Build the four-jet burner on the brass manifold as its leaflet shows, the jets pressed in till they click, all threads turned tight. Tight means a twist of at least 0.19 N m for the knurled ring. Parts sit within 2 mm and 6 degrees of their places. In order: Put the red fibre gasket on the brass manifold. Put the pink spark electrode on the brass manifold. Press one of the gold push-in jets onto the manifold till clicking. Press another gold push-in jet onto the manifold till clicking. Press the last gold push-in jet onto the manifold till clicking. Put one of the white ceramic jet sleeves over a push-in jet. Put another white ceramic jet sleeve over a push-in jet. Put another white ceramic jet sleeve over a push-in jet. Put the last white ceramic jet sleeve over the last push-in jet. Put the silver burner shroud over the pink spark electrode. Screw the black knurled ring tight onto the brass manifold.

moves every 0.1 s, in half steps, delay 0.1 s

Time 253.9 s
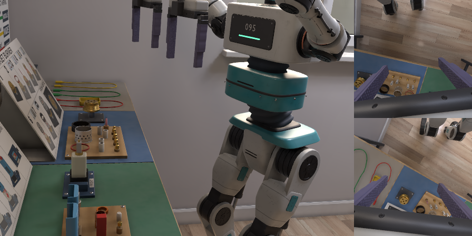C519 R477556603500600500555500417128e500486675 L510556533500600500556500417128e572502493

hold
B505500504
B518500513
B533501525
R494504494 B545501534
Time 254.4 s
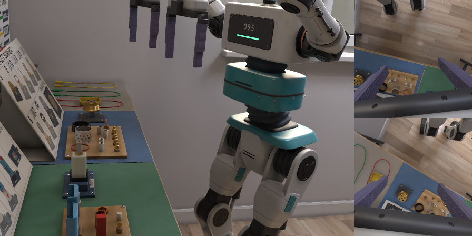C519 R472556595500600499558500419128e491486667 L507556526500600499559500419128e571502488

L497504493 B550502538
R499500497 B548502537
B539501530
B524500518
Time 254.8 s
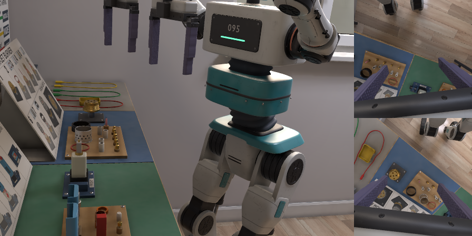C519 R456556567500600500567500426128e468486642 L499557503500600500567500426128e567502473

R503498507 L501496505
hold
hold
hold
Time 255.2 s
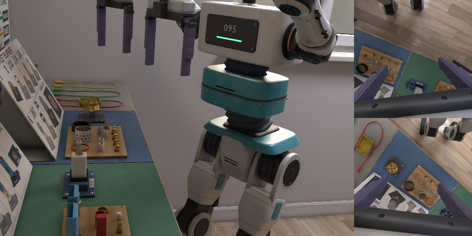C519 R455556566500600500568500426128e466486640 L499556502500600500568500427128e566502472

hold
hold
hold
R500500500500500500460 L514500485
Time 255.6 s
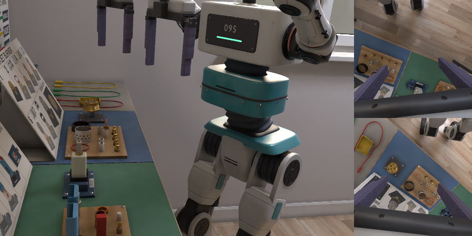C519 R455556566500600500568500426128e466486640 L499556502500600500568500427128e566502472

R500500500500500500460 L530500467
R501500498500500500460 L540500454
L545500450
R500500500500500500460 L550500444
